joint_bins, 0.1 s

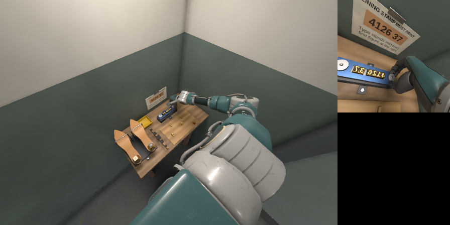R joints 11 63 -37 81 36 -32 45, 497 -458 862, 1 0 -100, 96 -28 1, 16, tips 12 31 124, 23 62 125, 6 62 125, -10 43 56, -22 42 51. Torso joints 869. Base. Head -42 55. Camera 106 -56 1579, 42 -38 -82, -67 -74 0

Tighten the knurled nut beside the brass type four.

128 128 128 128 128 128 128 4 123 117 133 129 133 130 128 132 130 128 128 128 128 128 128 128 128 128 128 128 128
